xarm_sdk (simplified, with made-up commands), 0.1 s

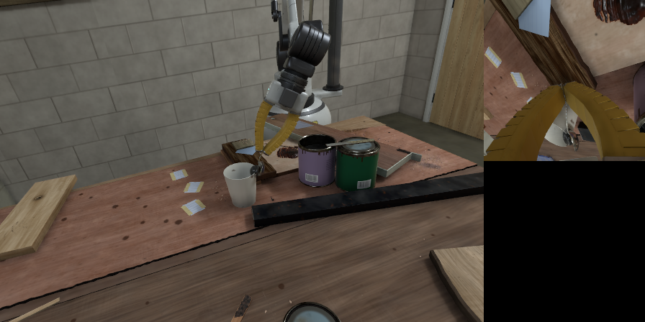R 591 -200 73, 11 -48 -87, 15 88 -46, 0. Camera 1203 -249 380, -88 -1 -47, 6 99 -12
arm.set_servo_cartesian([591.5, -200.3, 73.4, -152.1, 9.5, 175.4])
arm.set_gripper_position(0)

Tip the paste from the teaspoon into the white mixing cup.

arm.set_servo_cartesian([591.3, -200.2, 77.0, -151.2, 9.3, 175.1])
